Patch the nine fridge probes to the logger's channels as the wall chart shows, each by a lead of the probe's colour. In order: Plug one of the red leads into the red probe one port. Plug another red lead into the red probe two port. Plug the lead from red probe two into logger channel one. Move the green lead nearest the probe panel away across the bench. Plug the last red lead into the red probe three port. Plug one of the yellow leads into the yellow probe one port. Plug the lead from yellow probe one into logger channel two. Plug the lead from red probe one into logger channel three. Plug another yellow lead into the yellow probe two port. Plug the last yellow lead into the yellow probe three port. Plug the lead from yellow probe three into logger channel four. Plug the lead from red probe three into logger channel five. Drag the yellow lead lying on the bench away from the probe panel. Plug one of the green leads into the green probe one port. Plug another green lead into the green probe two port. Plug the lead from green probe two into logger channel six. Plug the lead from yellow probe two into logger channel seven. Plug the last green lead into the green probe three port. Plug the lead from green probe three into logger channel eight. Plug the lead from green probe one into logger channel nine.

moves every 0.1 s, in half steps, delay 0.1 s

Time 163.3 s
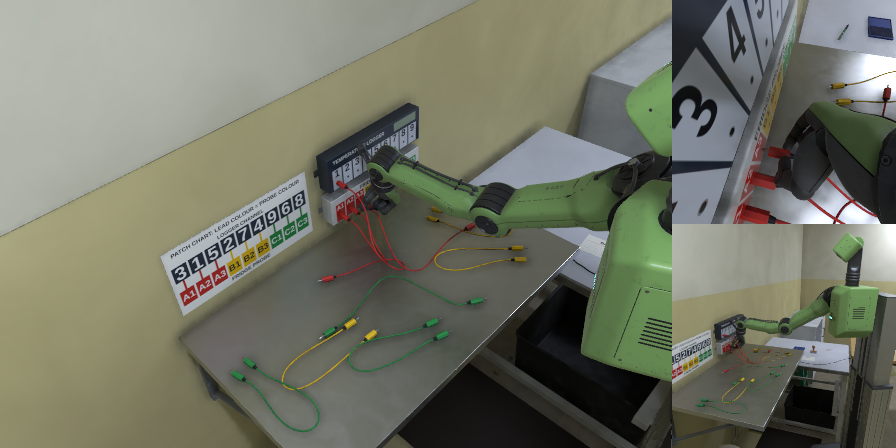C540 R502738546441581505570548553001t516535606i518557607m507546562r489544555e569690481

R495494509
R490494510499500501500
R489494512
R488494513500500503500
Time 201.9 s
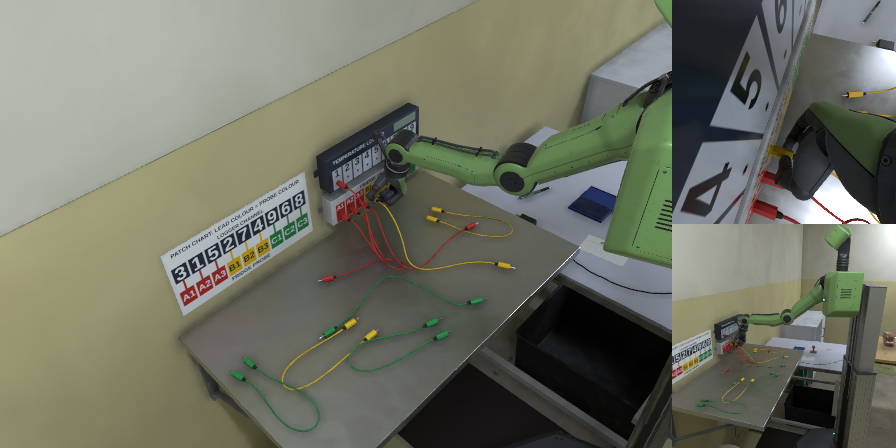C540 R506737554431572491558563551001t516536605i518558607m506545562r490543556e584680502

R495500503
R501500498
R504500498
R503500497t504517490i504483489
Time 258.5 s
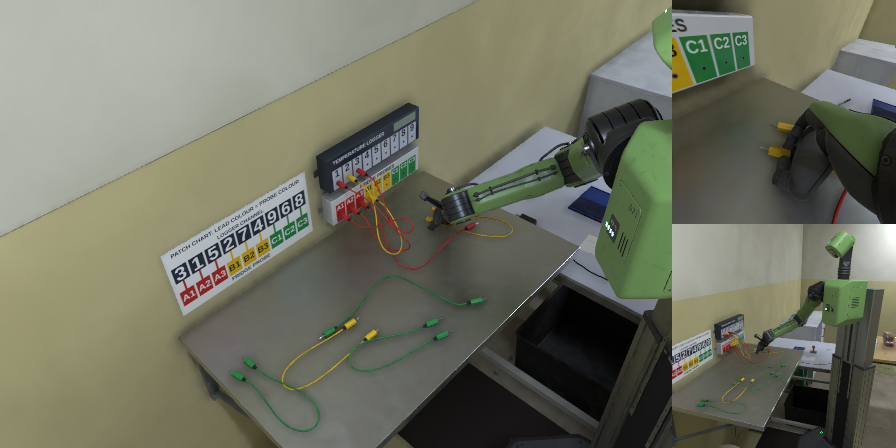C540 R548756550461590522551500586001t518534606i519558607m507544565r490541558e624692520

R498452501509502501500t501511495i501490495m500501498
R500446496510500498500r500501499
R505446468506496493500
R512452436500490489500
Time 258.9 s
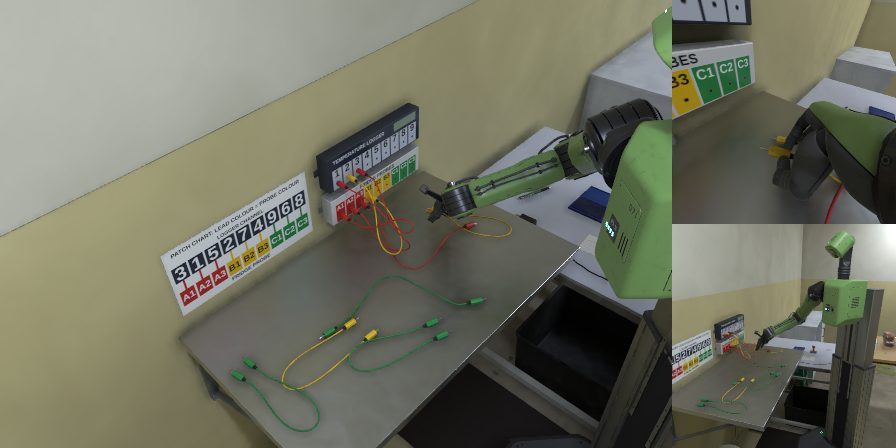C540 R548746550462588528550495586001t518535606i518558607m507545563r490542557e624688524

R520468407491484486500t502513493i503487493r500501499
R526486394485480482500t502515491i503485491
R527494393481478484500t502518490i503484490
R526494400482478486500t502520488i504482488
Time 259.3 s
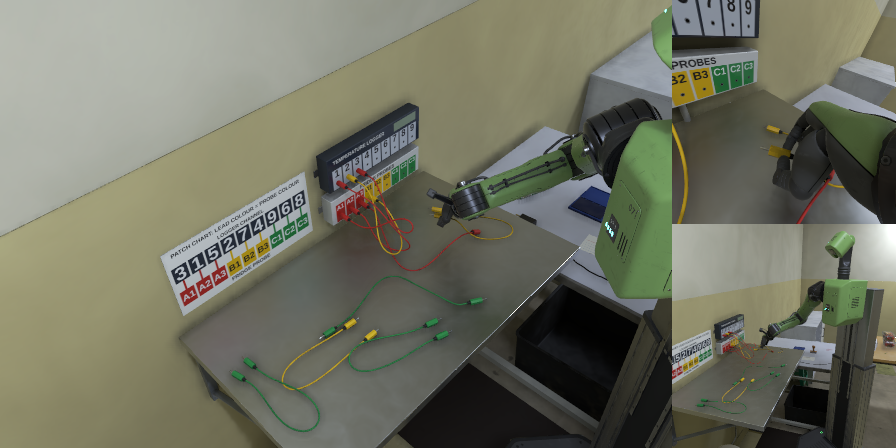C540 R552740530469593517539496592001t518535606i519557607m507545563r490543556e628692520

R521494421485482489500t503522486i504480486
R515496445488488492500t503523485i504479485
R508500471t503521487i504480487
Rt503517490i504484490m500500499r500500499
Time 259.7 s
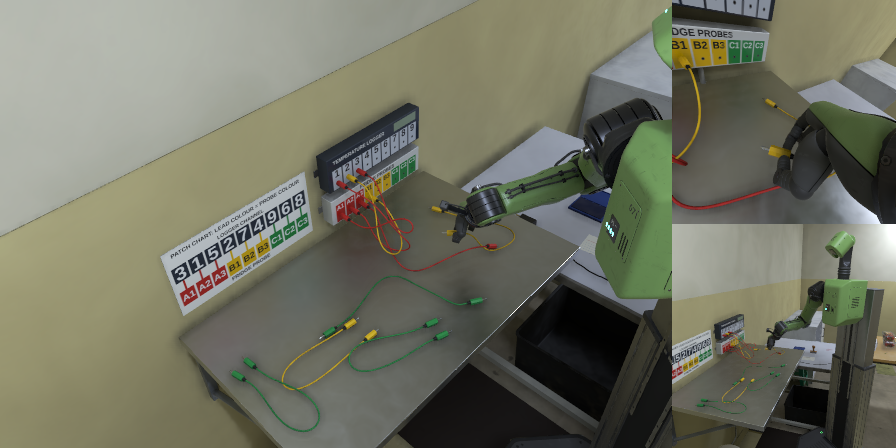C540 R557739515474596505529503596001t517535606i519557607m507545563r490543556e631696515

R499500498499500498500t502513493i502488493m500501498r500501499
Rt502510494i502490494m500500499r500500499
hold
Rt502511494r500500501
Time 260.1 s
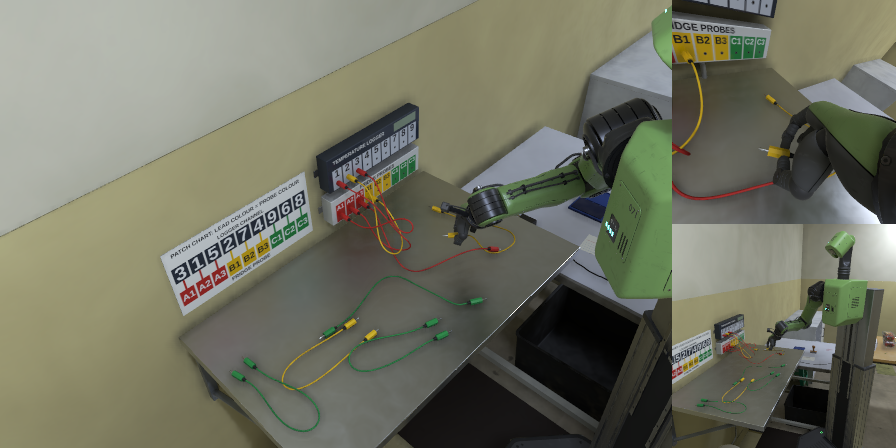C540 R557739515475597504529503596002t518535606i520557608m507546561r490544555e630697514

hold
hold
hold
hold
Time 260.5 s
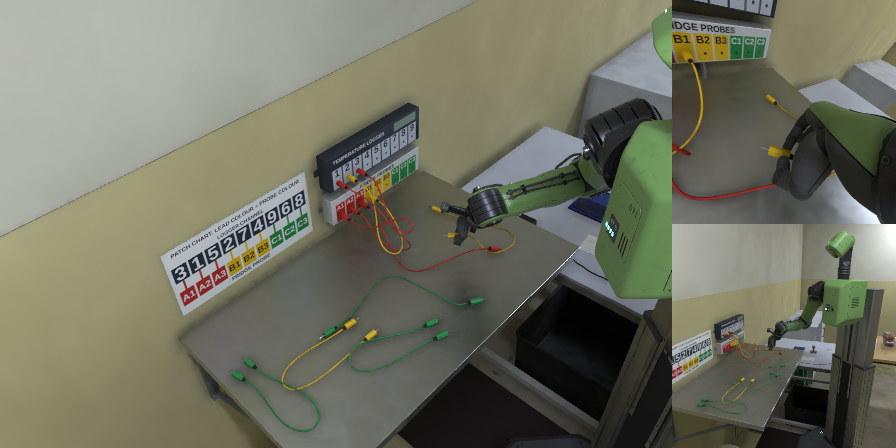C540 R557739514475597504529503596002t518534606i518557607m507545562r490544556e630697514

hold
B500500494
B500500481
B500500464
R503500501 B500500449
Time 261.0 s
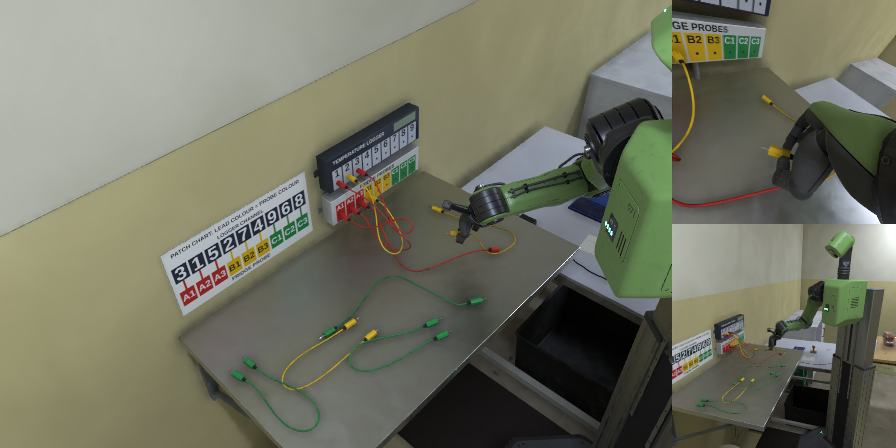C540 R562739518475597505533503594002t518534606i518557607m507545562r490544556e635697514

B500500438
B500500430
R502500499 B500500427
B500500429
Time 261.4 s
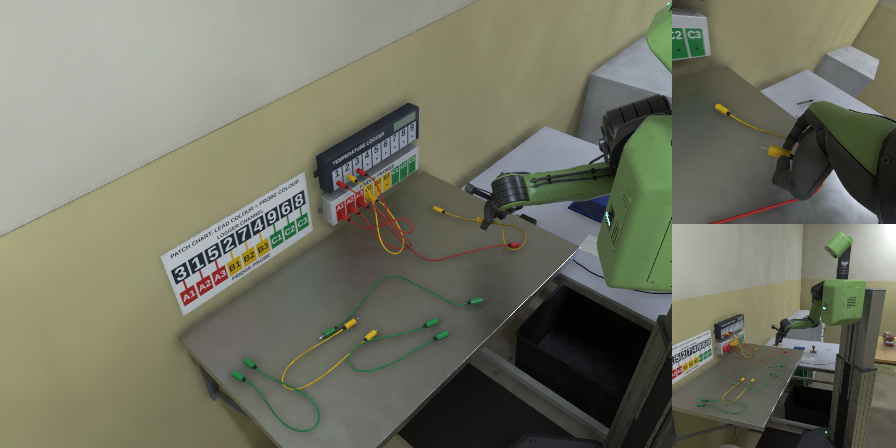C540 R583739529477597510551503586002t518534606i518557607m507545562r490544556e654696511

B500500434
B500500444
B500500456
B500500472
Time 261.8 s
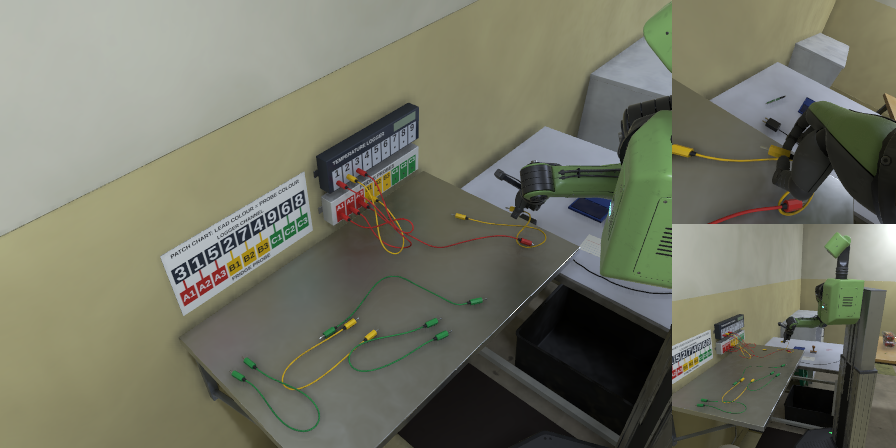C540 R603739535479597514565503576002t518534606i519557607m507545562r490544556e670696506

R497500500
hold
hold
hold
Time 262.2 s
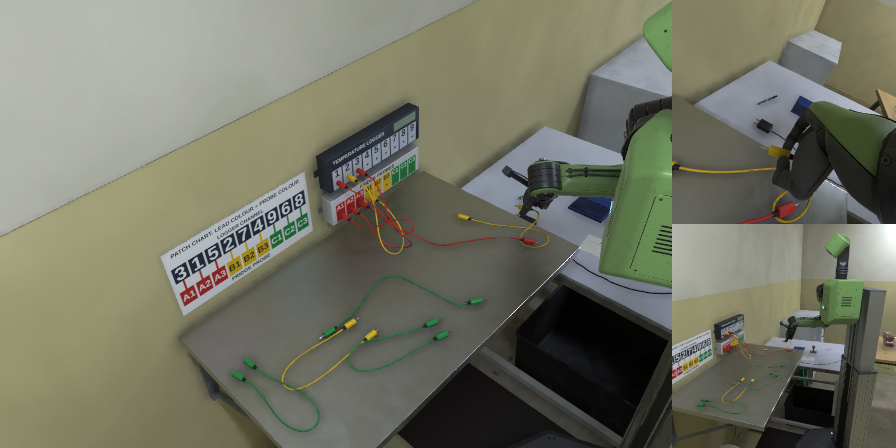C540 R605739536479597514566503575002t518534606i519557607m507545562r490544556e671697505

hold
hold
hold
hold
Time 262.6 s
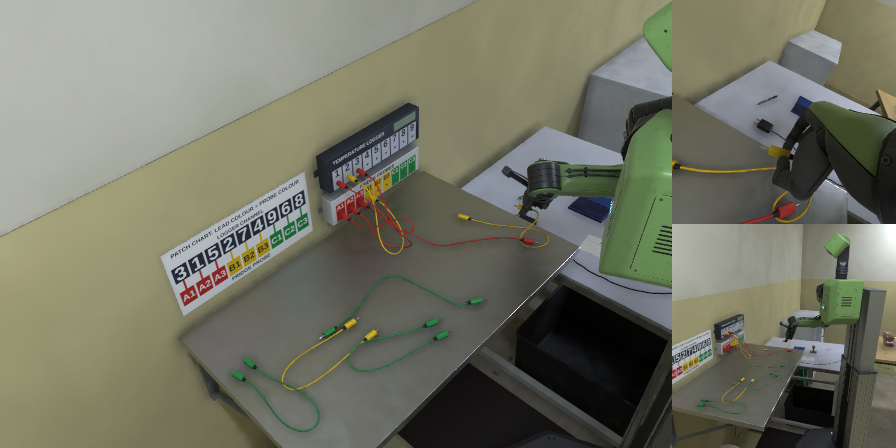C540 R605739536479597514566503575002t518534606i519557607m507545562r490544556e671697505

R479496510502500507500
R457490522504500515500
R433480535509500525500
R416472544510498532500
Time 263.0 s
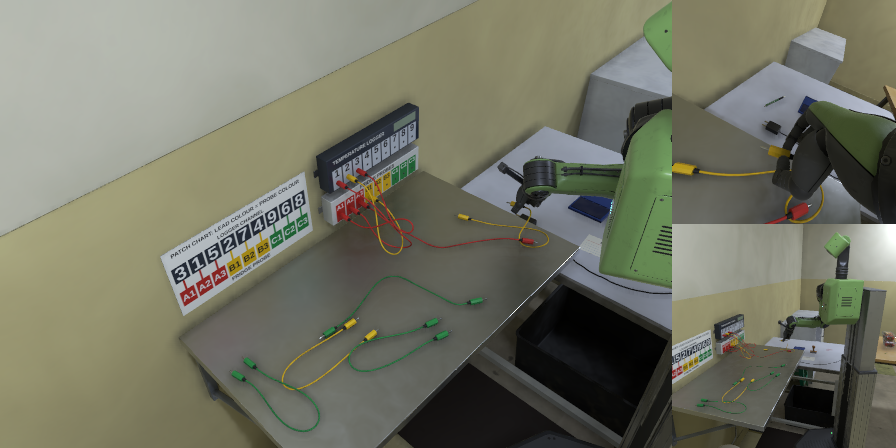C540 R596737540469594517566508575002t518534606i519557607m507545562r490544556e667698506

R405462550512498537500
R403456551512500539500t502514493i503488493m500500501r500499500
R405448550512500539500t502516491i503486491
R406444548511498538500t502518490i503484490
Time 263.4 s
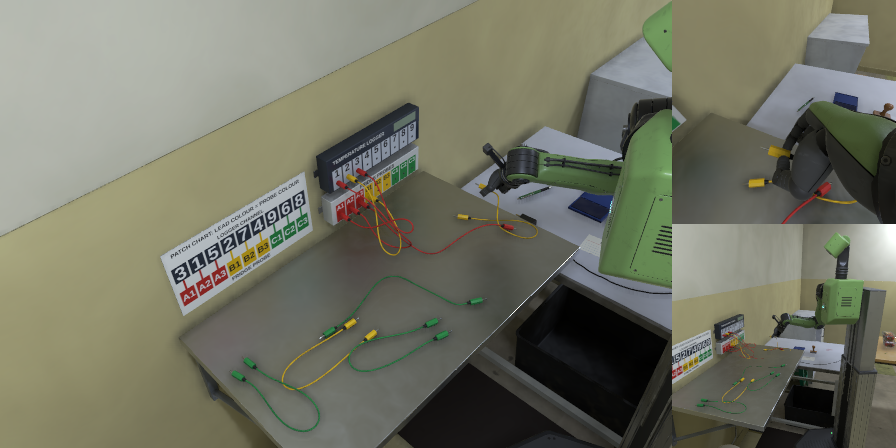C540 R575728551446580524562519576001t518535606i518557607m507545562r490543556e657700511

R407440550511498538500t503520488i504482488
R409440548508500538500t503522486i504480486
R407444547505504535500t503523485i504479485
R405456544496506530500
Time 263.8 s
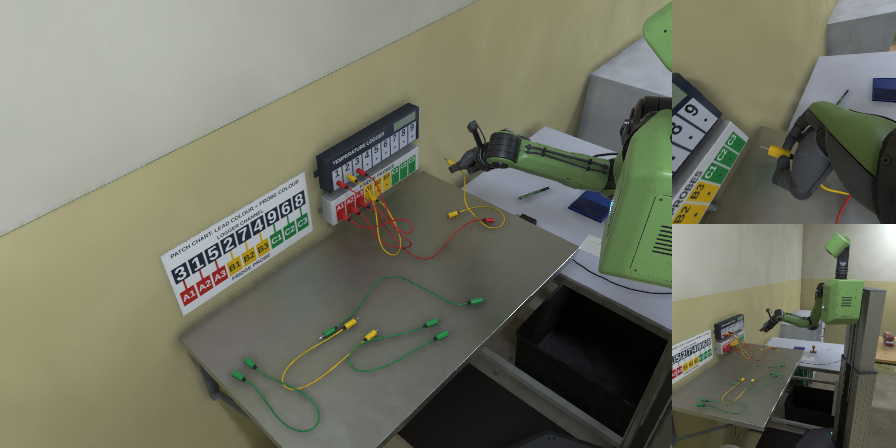C540 R555715561427562528556530577001t518535606i519557608m507545563r490543556e644702514

R408498526483510514500
R414544497467510496500
R423570464460506484500
R433576440457498478500
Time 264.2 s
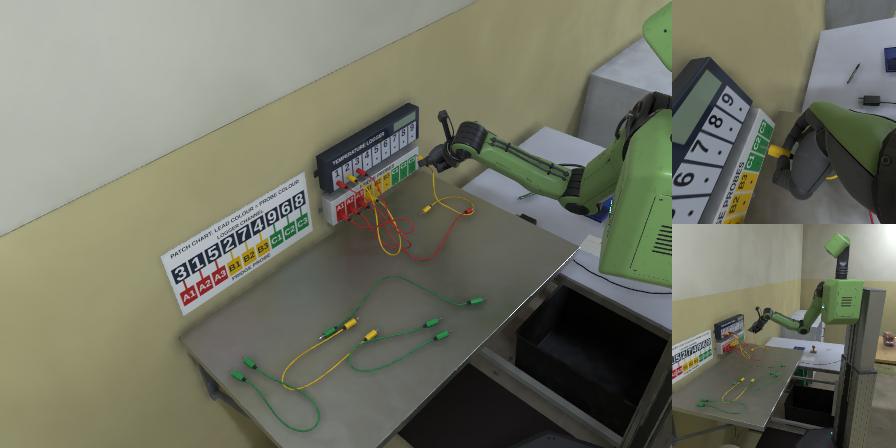C540 R537721562428566520560545566001t518535606i519557608m507545563r490543556e619706508

R437572430461492477500
R437562436464490479500
R442546471477492486500
R451532511489496495500
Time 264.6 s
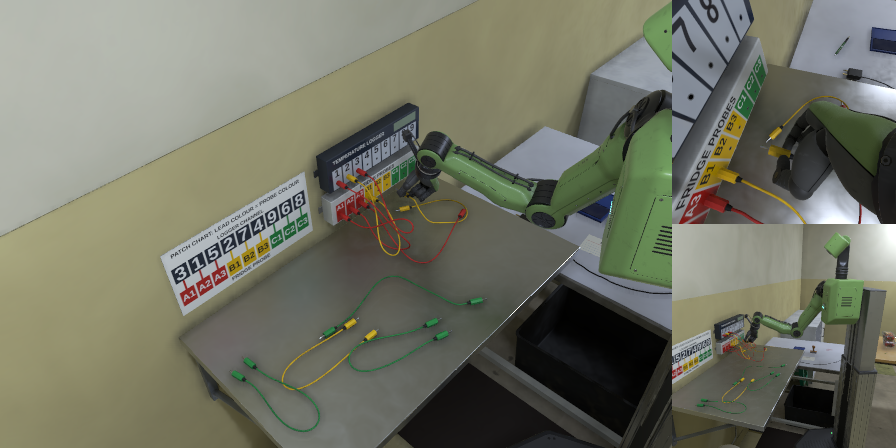C540 R524735550438578499563551558001t518535606i519557608m507545563r490543556e601705501

R464518529
R475508529
R486502517
Rt503521487i505480486
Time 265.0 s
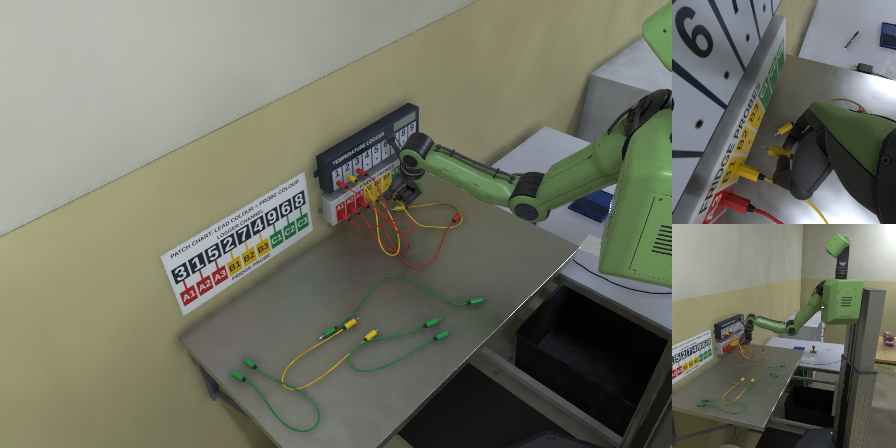C540 R518738555438578497563552558001t518535606i519557608m507545563r490543556e594700503

Rt502517490i503484489m500500499r500501499
Rt502512493i503488492m500501498
Rt501510495i502490494m500500499
hold
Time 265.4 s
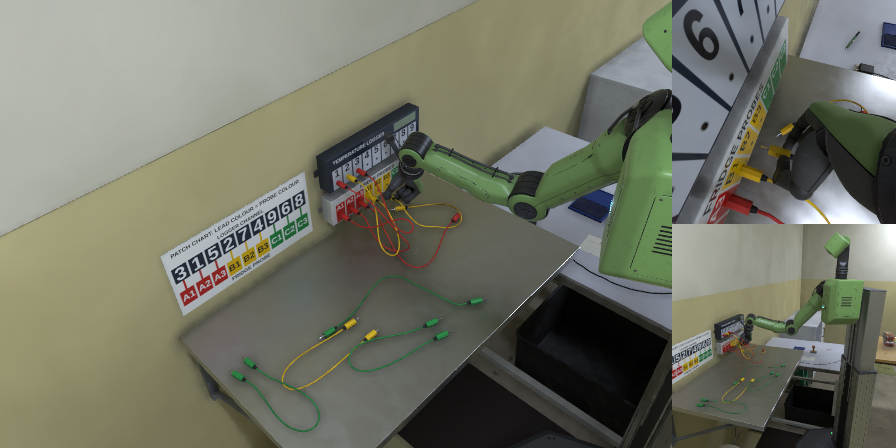C540 R518737555438578497563552558002t518535606i518557607m507546561r490544555e594700503

R501500501m500499501
hold
hold
R500500500
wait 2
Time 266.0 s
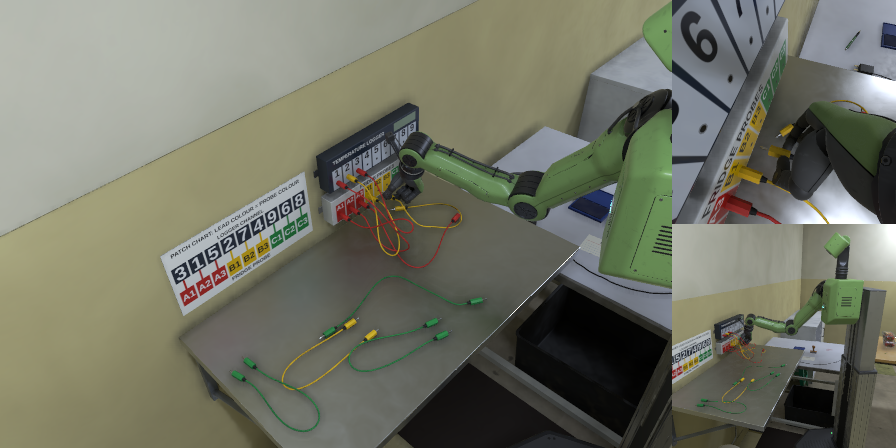C540 R518738555438578498563552558001t518535606i518557608m507545562r490544555e594700503

R493500504500502503500
R489500509500504503500
R489500509499504501500
R493500507
